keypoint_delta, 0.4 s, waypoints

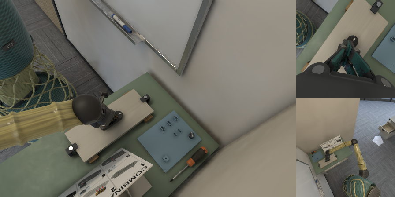R -83 728 319, 19 93 33, 87 0 -49, 0. Base. Camera 1595, 8 87 49, 100 -10 0

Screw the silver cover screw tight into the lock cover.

R487500515547500466529500450 B500500500
